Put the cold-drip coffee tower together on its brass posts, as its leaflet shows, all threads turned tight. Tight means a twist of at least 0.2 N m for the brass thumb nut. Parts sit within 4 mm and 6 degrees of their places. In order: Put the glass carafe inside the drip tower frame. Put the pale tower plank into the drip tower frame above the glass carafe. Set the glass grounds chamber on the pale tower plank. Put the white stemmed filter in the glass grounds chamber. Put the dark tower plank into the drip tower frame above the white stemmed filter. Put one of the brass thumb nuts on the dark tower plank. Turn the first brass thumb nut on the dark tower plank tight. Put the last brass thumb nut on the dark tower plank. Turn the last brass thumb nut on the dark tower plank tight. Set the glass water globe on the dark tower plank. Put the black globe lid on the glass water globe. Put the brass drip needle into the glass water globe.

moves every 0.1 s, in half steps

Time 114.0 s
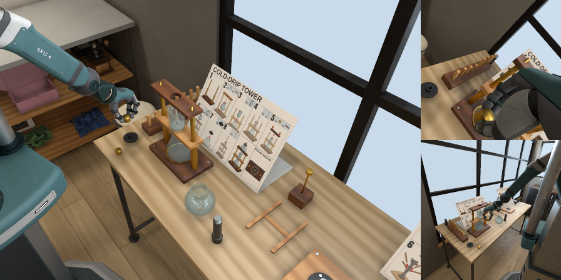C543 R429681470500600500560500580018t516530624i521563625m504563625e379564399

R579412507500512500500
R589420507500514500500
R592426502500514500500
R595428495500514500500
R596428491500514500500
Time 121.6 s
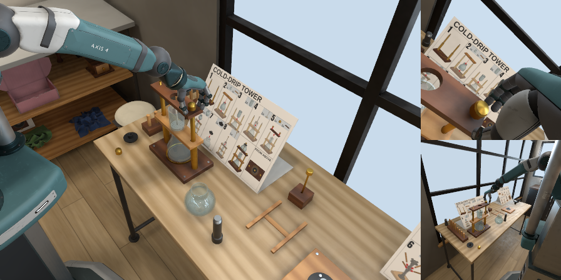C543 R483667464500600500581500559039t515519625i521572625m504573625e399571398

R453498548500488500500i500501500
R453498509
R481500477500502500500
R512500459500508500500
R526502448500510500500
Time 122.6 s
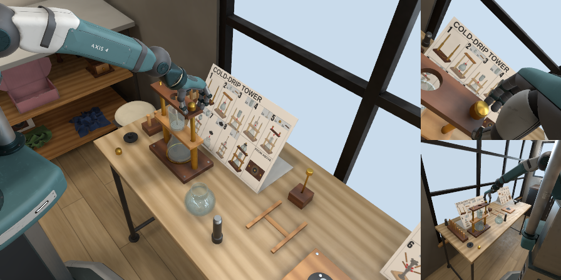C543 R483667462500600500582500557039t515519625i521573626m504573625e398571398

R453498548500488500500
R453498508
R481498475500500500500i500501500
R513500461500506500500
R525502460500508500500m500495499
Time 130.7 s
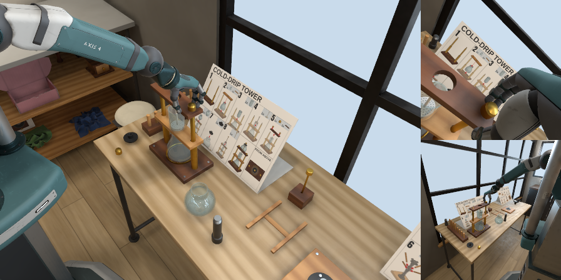C543 R479667462500600500581500559045t515519625i522580626m504578626e396569397

R527500464i499493499m500493498
R531500510498502500500i499490499m500499499
R510500551498494500500
R473502567500486500500i500499500m500502501
R449498543500488500500i500501501
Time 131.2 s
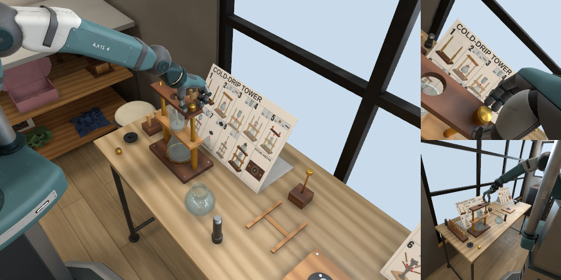C543 R481667466500600500580500560039t515519625i521572625m504573625e398572399

R454498503i500501500
R485500475500502500500i500501500
R516502460500508500500
R528502447500512500500m500494499
R527500442500512500500m499491498
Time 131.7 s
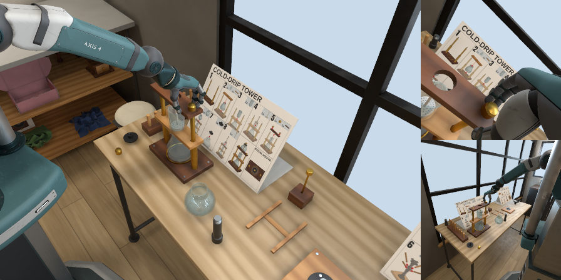C543 R479667462500600500581500559045t515519625i522580626m504578626e396569397

R525500464m500493498
R531498510i499490499m500499499
R512500551500494500500
R473502567500488500500i500499500m500502501
R450500545500488500500
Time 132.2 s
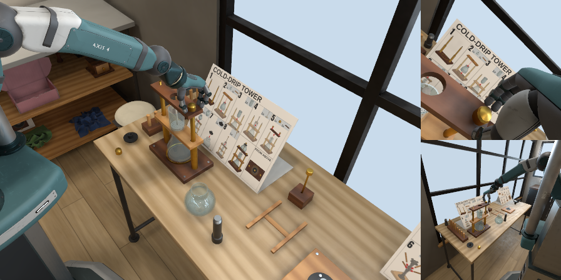C543 R481667466500600500580500560039t515519625i521572625m504573625e398572399

R454498505
R485498475500502500500i500501500
R516500458500508500500
R528502447500510500500
R527500442500512500500m499491498
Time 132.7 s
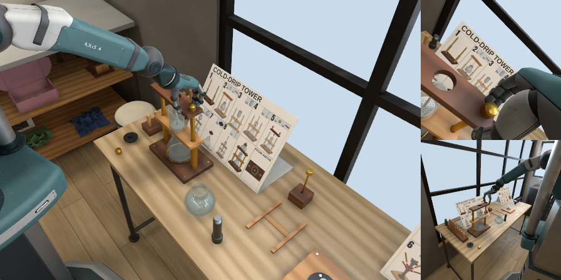C543 R478667463500600500580500559044t515519625i522577626m505580627e396569397

R525500464i499493500m500493498
R531500510500502502500i499490499m500499499
R512500549498494500500i500496500
R476502564498488500500i500500499m500502501
R456498544500488500500i500501500
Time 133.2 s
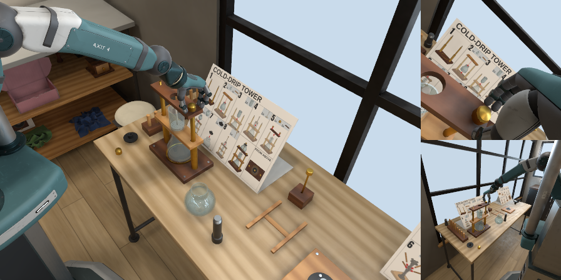C543 R482667466500600500580501560039t515519625i521573625m504573625e398572399

R463498507i500501500
R490500480502502500500
R517500464502508500500
R526500456500510500500
R523500451500510500500m500496499
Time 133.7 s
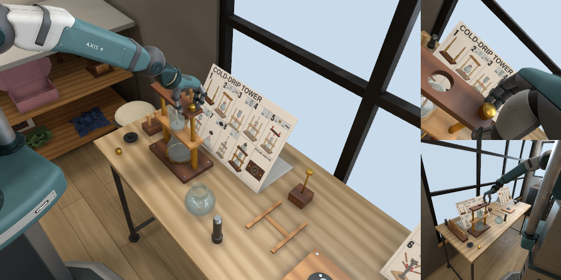C543 R480667462500600500581500558042t515519625i522577626m504575626e397570397

R521500471m500498499
R524500507500500500500i499495500
R506500542498494500500
R473502558498488500500m500501500
R460500547500490500500
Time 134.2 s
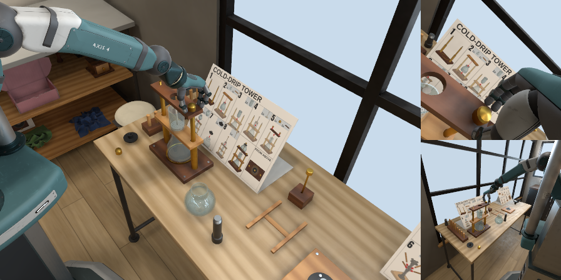C543 R481667466500600500580500560039t515519625i521573626m504573625e398572399

R474498522
Ri500501500
R500500502500500500500
hold
hold
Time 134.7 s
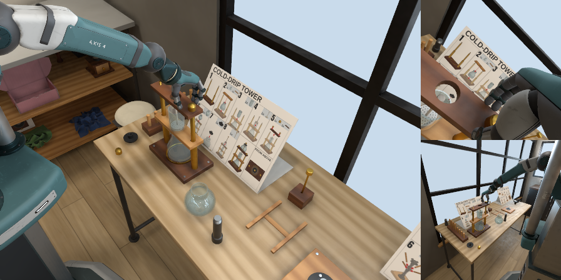C543 R478667469500600500579500562040t515519625i521574626m504574625e397572400

R494500489
R490500480500502500500
R503498467500504500500
R520498459500508500500
R527502452500510500500m499496500
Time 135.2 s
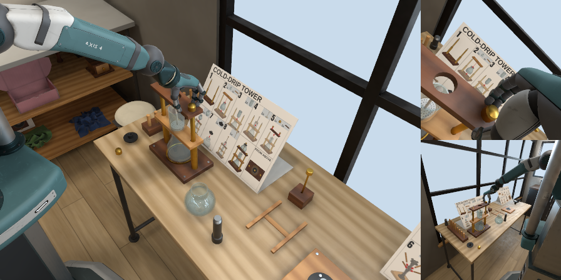C543 R479667463500600500580500559042t515519625i521575626m505578626e396570398

R522502455500510500500m499495500
R522500485500504500500i499495499m500498500
R521498524500498500500i500495499
R494502552498492500500i500499500m500501500
R464500554500488500500m500501500
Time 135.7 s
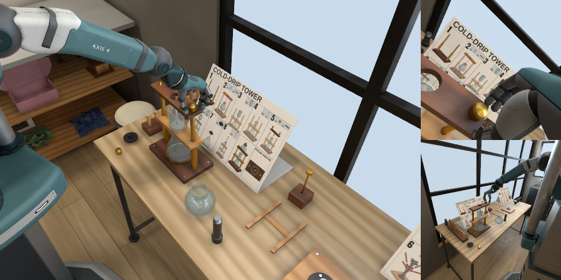C543 R483667464500600500581500558039t515519625i521573625m504573625e399572399

R456498527
R473498495
R503500473500504500500
R521500461500508500500
R525500452500510500500m500496499
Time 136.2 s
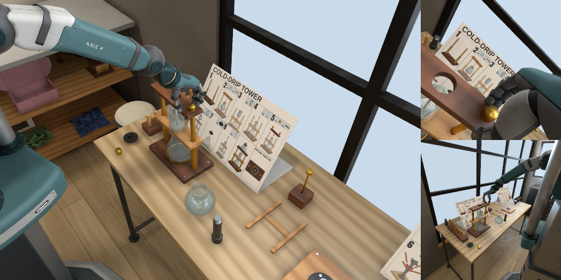C543 R478667464500600500580500560041t515519625i521574626m504577626e397570398

R520500455500508500500
R522500485i499495499m500499500
R521500524500498500500i500495499
R494500552498492500500i500499500
R464500554500488500500
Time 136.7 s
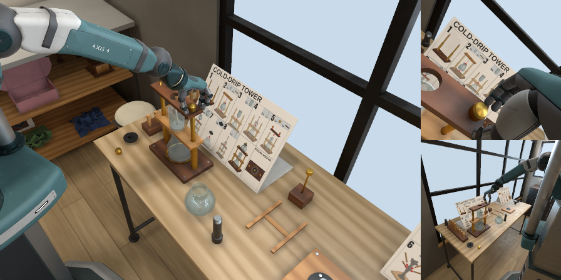C543 R484667462500600500582500557039t515519625i521573625m504574625e399572399

R456498527
R473500495
R501500473500504500500
R521500461500508500500
R525500452500510502500
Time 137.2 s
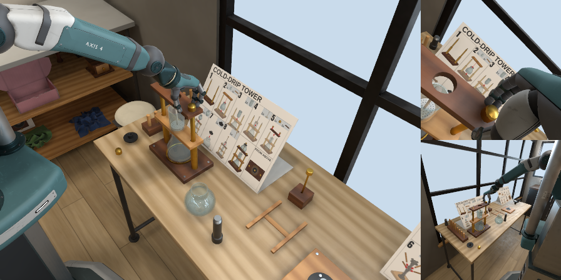C543 R479667463500600500580499559041t515519625i521575626m504576626e396570398

R522500455500510500500
R522500485500504500500
R519500525500498500500i500496499
R494500552498490500500i500499500
R464500554500488500500
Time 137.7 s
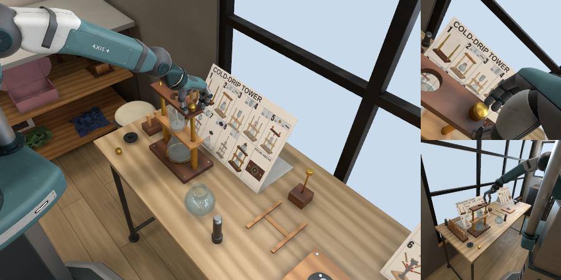C543 R483667464500600500581500558039t515519625i521573625m504574625e399572399

R456498527500492500500i500501500
R473498495
R502500471500504500500
R521500461500508500500
R525500452500510500500
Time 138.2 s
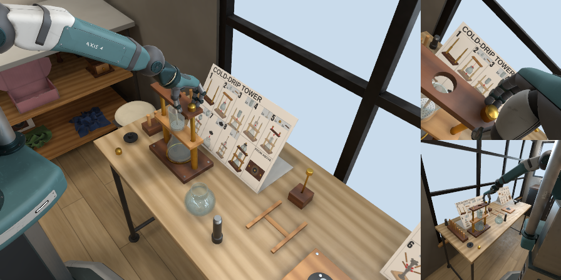C543 R479667463500600500580500559042t515519625i521575625m504576626e397570398

R522500455500510500500m500497499
R522500485500504500500i499495500m500499500
R523500522498498500500i500495500
R513502534493486495500i500499500
R497502527488476490500m500501500
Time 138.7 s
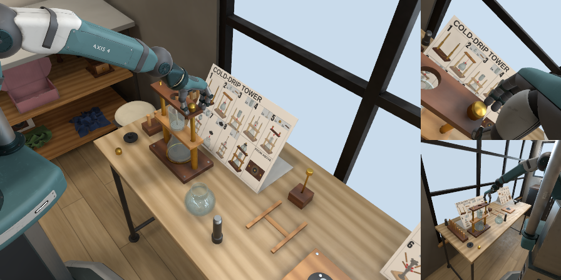C543 R484668462501600498580500560039t515519625i521573626m504573626e399572399

R485500517487470486500
R483500516487468486500
R488502513485468485500
R491502508484468483500
R495500503489474484500
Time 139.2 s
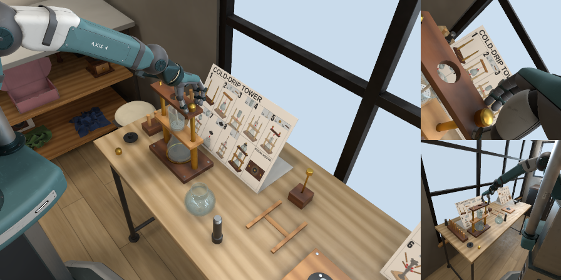C543 R482668466516598488561500579040t515519625i521574625m504574625e398572400

R496500501491480487500
R498502500494484489500
R496502501494484489500
hold
R498502498498496498500
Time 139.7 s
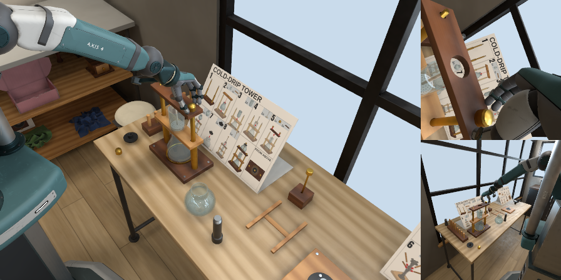C543 R481668466528595485549500587040t515519625i521574625m504574625e397571400

hold
hold
Rt500506500i500495500m500495500
hold
Rt500506500m500495500
Rt500505500i500494500m500495500
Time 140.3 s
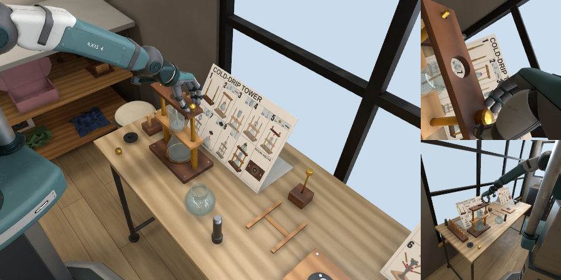C543 R481668466528595485548500587030t515525625i521571625m504570625e397571400

Rt500505500m500495500
Rt500502500i500494500m500495500
Rt500500499i501494500m500494500
R502502500i501493500m500494500
Ri500493500m500494500
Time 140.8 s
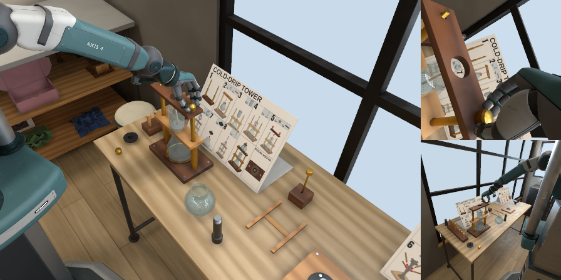C543 R481668466528595485548500587023t515526624i521565626m504562626e397571400

Ri500492499m500500499
Rt500501500i500492499
Rt500507499i500493498m500496498
Rt502522494i499485494m500490497
Rt504535486i498476489m500486495
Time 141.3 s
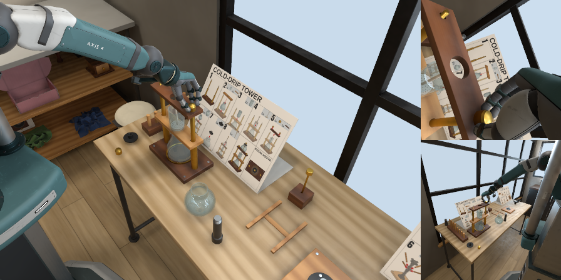C543 R482668466528595485548500587018t515526624i521559626m504560625e397571400

Rt504539483i498474487m501486494
R501502496503506505500m501485493
R501502496504512509500t504538482i494478489
R503500495506516511500
R505500495507518513500t505538483
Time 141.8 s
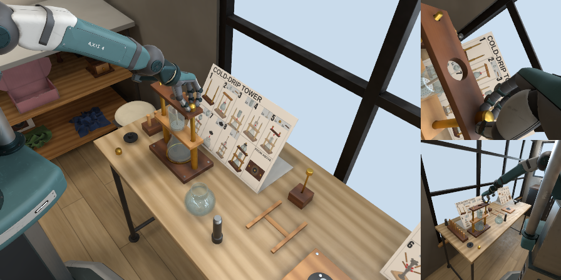C543 R481668466522596486554500584014t514528624i523557625m502559625e397571400

R507500495511524516500
R507500495514530518500
R507500495516534519500
R507500495516534517500t507537483i497477489m503484492
R507498493518534517500
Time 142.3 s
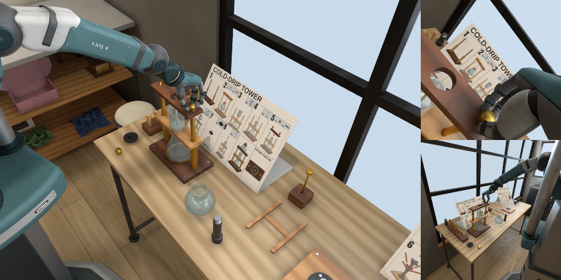C543 R482668466505600495574500568014t512529624i522557625m503559625e399572400

R507500493517534515500
R505500493519534514500
R503500493519532513500t509537483i498475488
R503500493512522510500
R501500496505510505500
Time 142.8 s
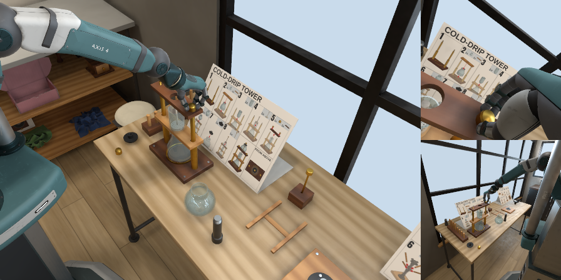C543 R482668466495599510589500546015t512529624i522557626m505560625e399572399

hold
hold
R501500496507512505500t510538483
R501500494516524507500
R500500492520530508500
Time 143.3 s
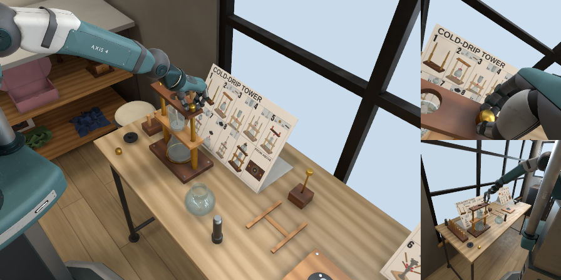C543 R482668465494599516592499539015t513528624i522557626m505560625e399571398

R500500492522530508500
R500502492524530507500t511538483i497475487m500482492
R500502492522528508500
R499502494515518505500
hold
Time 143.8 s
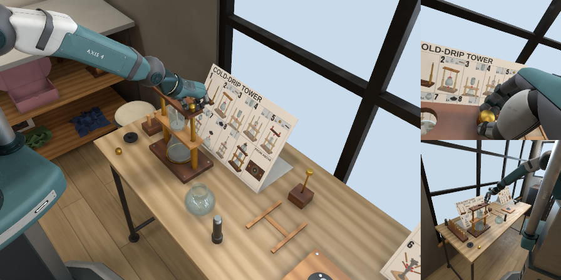C543 R482668465495594534598499518015t511528624i522557626m505560625e398570397

R499502496503504504500t514538482m500483492
hold
hold
R499498496t512529489i497481491m500486494
R499496496t504510498i499493498m500495499
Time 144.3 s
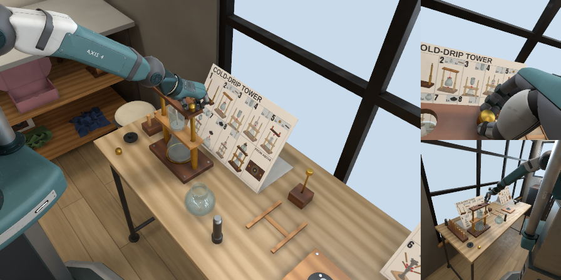C543 R482668465494594534598500518016t511528624i521559626m505560625e398570397

Rt500499500i501501500m500501500
Rt500497500i501502500m500504500
Rt500496499i501503499m500506500
Rt502489500i500515499m500514500
Rt503491500i499516498m499510500
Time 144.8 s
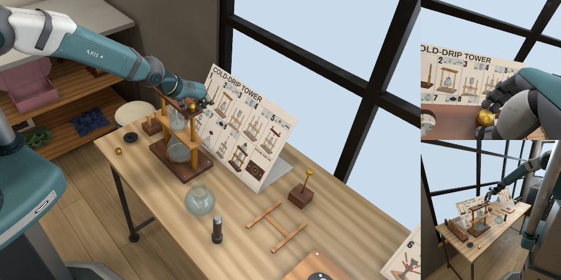C543 R482667465494594535599500516035t512520624i523569626m505571625e397570397

Rt503496501i498511499
R498496502t502501501i499502500
R500482500
R498462500i500498500
R496436501500498498500t500501500
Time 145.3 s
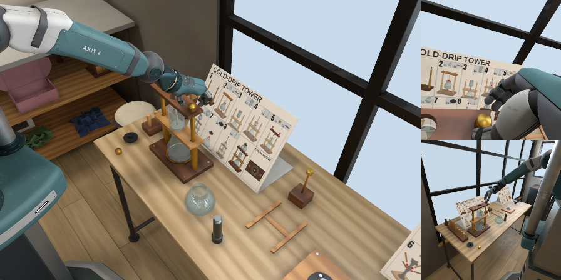C543 R482662465494594535599500517040t515519625i521574625m504574625e396569396

R487420505498494498500
R470426512493488497500
R451446522491482498500
R433474532489474496500
R418500537487468495500
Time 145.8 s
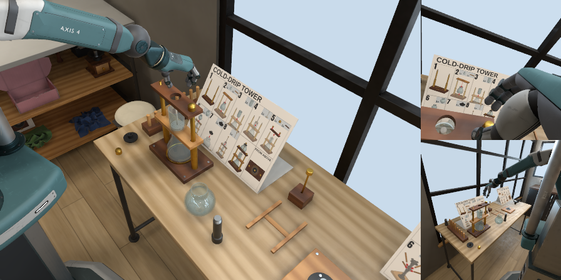C543 R473649469492595529596499529040t515519625i521574625m504574625e387564392

R410522539486464493500
R406536537486464493500
R403542534486462493500
R402542530486462493500
R401544524486462493500
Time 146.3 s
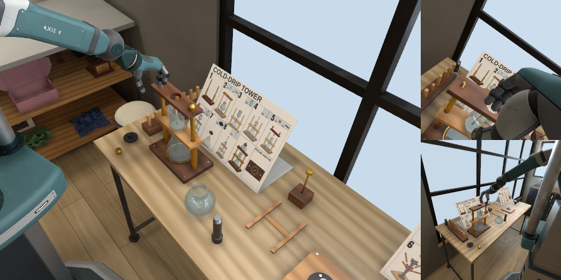C543 R450657476493599514581498558040t515519625i521574625m504574625e380562393

R402550520488462490500
R405564515488464490500
R413578511490466492500
R427592511491472494500
R441602510493478495500
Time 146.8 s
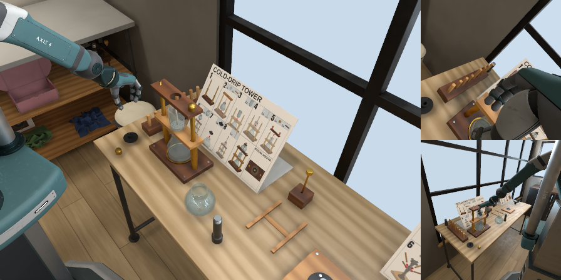C543 R429675479498600502560499580040t515519625i521574625m504574625e378563399

R459610508495484497500
R474616503498490498500
R488618502
R496616501
R498608500
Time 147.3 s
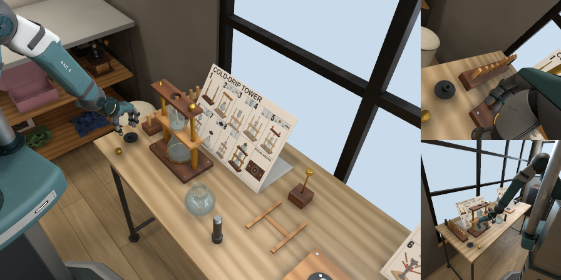C543 R423707480500600499553501585040t515519625i521574625m504574625e387575416

R498594500
R500576498
R500556498
R500532500
hold
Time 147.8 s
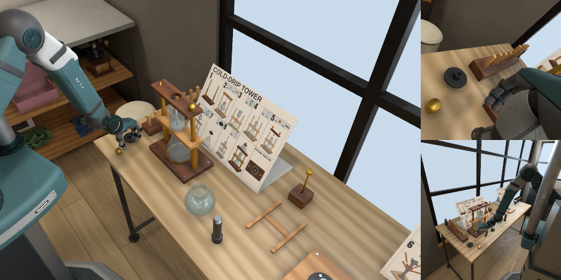C543 R423722480500600500553500585040t515519625i521574625m504574625e393588426

hold
R500498498
B501500501
B505500509
B513500523
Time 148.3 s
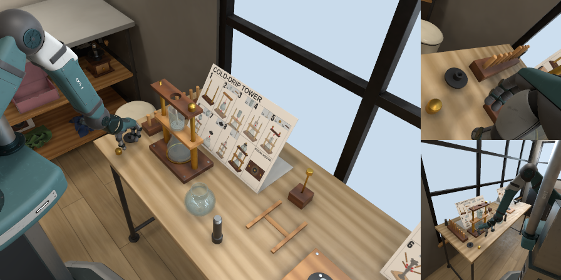C543 R422722480500600500552500586040t515519625i521574625m504574625e394588426

B524501540
R500500500 B533502554
B539502565
B543503571
B545503575
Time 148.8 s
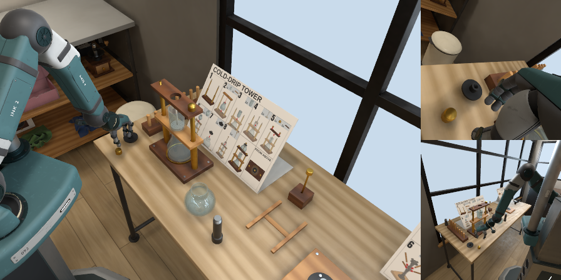C543 R414722485500600500532500595040t515519625i521574625m504574625e398588426

B544503573
B540502565
B534502555
B525501542
B516501526
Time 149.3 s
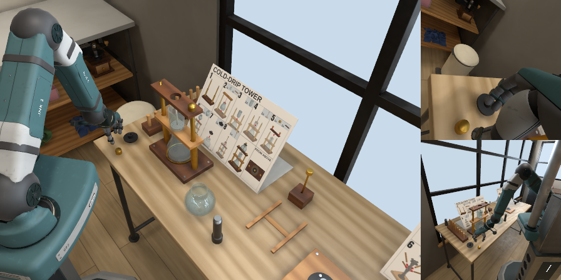C543 R408722488500600500514500599040t515519625i521574625m504574625e403588427

hold
R502500500
hold
hold
R500514500
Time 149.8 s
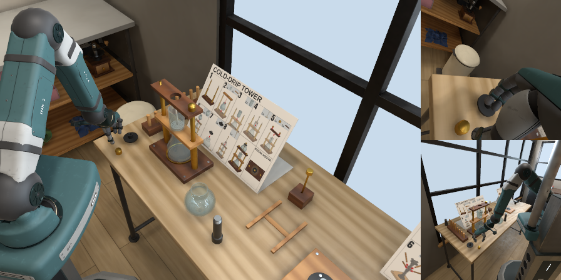C543 R407722489500600500512500599040t515519625i521574625m504574625e403588427

R500530500
R498546498
R500554500
R500556498
R500554498
